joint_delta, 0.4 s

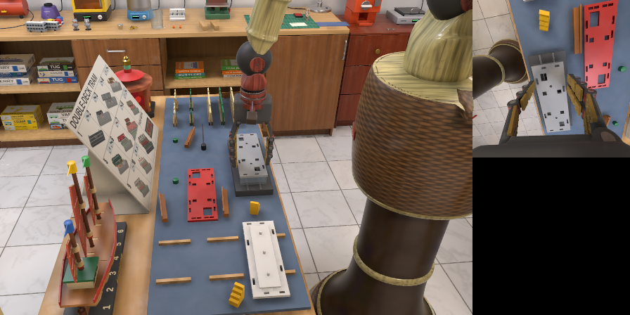R joints -17 22 46 96 -2 16 100, 473 132 86, 0 -1 -100, 99 15 0, 74. Torso joints 418. Base. Camera 362 1057 711, 13 -82 -56, -99 -17 1

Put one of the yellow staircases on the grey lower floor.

R376515490480527509708462 B500500500
